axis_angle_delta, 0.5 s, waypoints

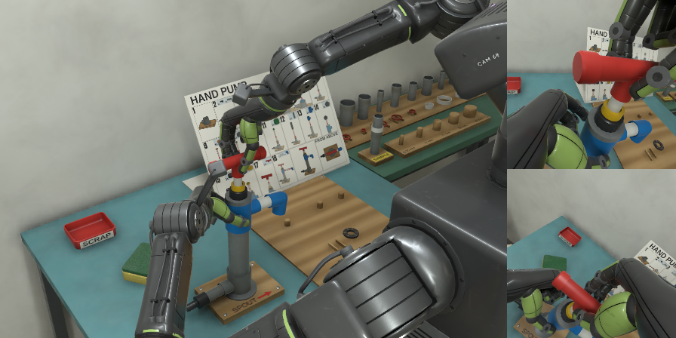R 491 69 313, -6 11 -99, 99 11 -5, 13, tips 24 31 124, 25 62 126, 6 55 123, -10 43 56, -22 42 50. L 491 83 206, -9 -78 -62, -99 12 -1, 29, tips 16 -16 124, 16 -74 125, 7 -45 62, -10 -43 56, -22 -42 51. Base. Camera -280 652 902, 66 -53 -53, -63 -78 0

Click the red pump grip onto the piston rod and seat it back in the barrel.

right position: -0.1 0.0 0.0; gripper: 2.0; thumb: 0.0 -0.5 0.0; index: 0.0 0.5 0.0; middle: 0.0 0.5 0.0; ring: 0.0 0.0 0.0; little: 0.0 0.0 0.0
left position: 0.0 0.0 0.0; gripper: 3.4; thumb: 0.0 0.5 0.0; index: 0.0 -0.5 0.0; middle: 0.0 0.1 0.1; ring: 0.0 0.0 0.0; little: 0.0 0.0 0.0
base: 0.0 0.0 0.0
